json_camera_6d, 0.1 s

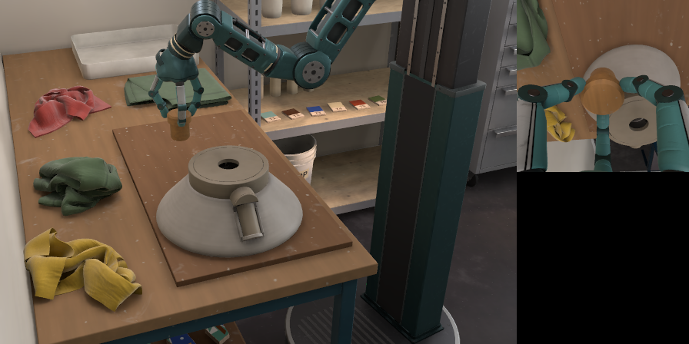R -184 -134 1528, -2 86 50, 96 16 -24, 50, tips 0 -33 152, 28 16 152, -29 17 152. Base. Camera 1673, 0 -87 -50
{"arm": {"position": [-0.184, -0.134, 1.528], "rotation": [0.283, -0.479, 0.831, 0.959, 0.155, -0.237], "gripper": 0.050, "thumb": [0.000, -0.033, 0.152], "index": [0.028, 0.016, 0.152], "middle": [-0.029, 0.017, 0.152]}, "base": [0.000, 0.000, 0.000]}

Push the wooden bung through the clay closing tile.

{"arm": {"position": [-0.143, -0.129, 1.488], "rotation": [0.283, -0.481, 0.830, 0.959, 0.147, -0.242], "gripper": 0.035, "thumb": [0.000, -0.022, 0.148], "index": [0.013, 0.007, 0.146], "middle": [-0.014, 0.008, 0.146]}, "base": [0.000, 0.000, 0.000]}
